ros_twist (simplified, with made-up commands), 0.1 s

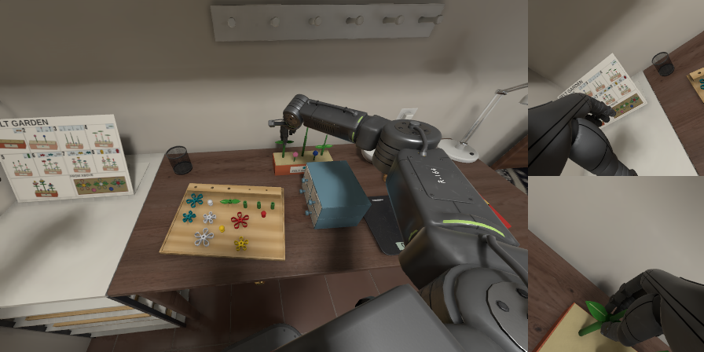R 690 -329 146, 0 0 -100, 96 -29 0, 10, tips 13 27 105, 20 49 105, 5 50 105, -8 34 53, -17 34 48. L 459 336 353, 0 0 -100, -100 0 0, 81, tips 13 10 103, 18 -89 104, 3 -90 105, -11 -90 102, -24 -88 86. Base. Head -21 46. Camera 129 -28 593, 65 -25 -72, -35 -93 0

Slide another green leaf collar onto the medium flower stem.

right_twist: {linear: {x: 0.000, y: 0.000, z: 0.000}, angular: {x: 0.00, y: 0.00, z: 0.00}}
right_gripper: {position: 0.000}
right_thumb: {thumb_x: 0.000, thumb_y: 0.000, thumb_z: 0.000}
right_index: {index_x: 0.000, index_y: 0.000, index_z: 0.000}
right_middle: {middle_x: 0.000, middle_y: 0.000, middle_z: 0.000}
right_ring: {ring_x: 0.000, ring_y: 0.000, ring_z: 0.000}
right_little: {little_x: 0.000, little_y: 0.000, little_z: 0.000}
left_twist: {linear: {x: 0.000, y: 0.000, z: 0.000}, angular: {x: 0.00, y: 0.00, z: 0.00}}
left_gripper: {position: 0.081}
left_thumb: {thumb_x: 0.000, thumb_y: 0.000, thumb_z: 0.000}
left_index: {index_x: 0.000, index_y: 0.000, index_z: 0.000}
left_middle: {middle_x: 0.000, middle_y: 0.000, middle_z: 0.000}
left_ring: {ring_x: 0.000, ring_y: 0.000, ring_z: 0.000}
left_little: {little_x: 0.000, little_y: 0.000, little_z: 0.000}
cmd_vel: {linear: {x: 0.000, y: 0.000}, angular: {z: 0.00}}
head: {pan: 0.00, tilt: 0.00}
